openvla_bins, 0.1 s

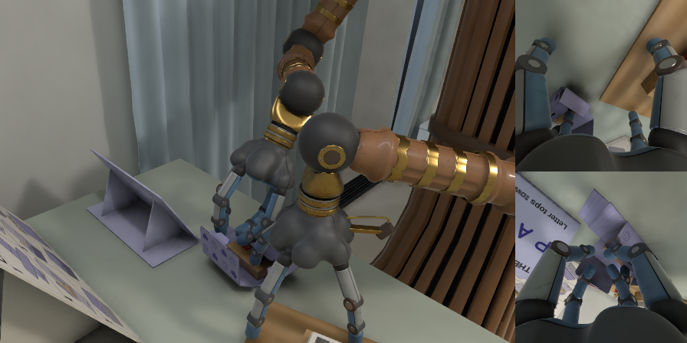R -45 108 820, -44 89 12, 64 41 -65, 39, tips 0 -29 179, 21 -1 176, 0 29 179, -29 0 179. L 73 202 721, -7 85 52, 69 42 -59, 195, tips 0 109 179, 109 0 179, 0 -110 179, -110 0 179. Camera 568, 4 -87 -50

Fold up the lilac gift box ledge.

130 127 130 128 128 128 51 128 128 128 129 128 129 128 128 128 128 128 128 128 128 128 128 128 128 241 128 128 128 128 128 128 128 128 128 128 128 128
